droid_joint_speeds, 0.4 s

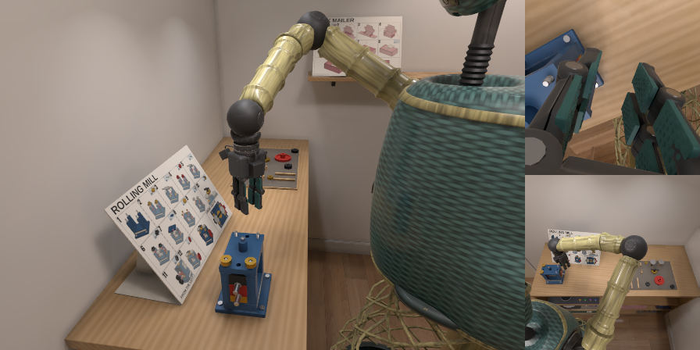R joints 121 5 74 115 114 66 118, 471 216 203, 0 1 -100, -30 -95 -1, 32. Torso joints 656. Base. Camera 44 771 624, 51 -74 -44, -83 -56 -1

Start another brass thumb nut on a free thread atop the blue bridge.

[-0.19, 0.48, -0.08, 0.06, -0.21, 0.16, -1.24, 0.72, -0.001, 0.000, 0.000, 0.000]
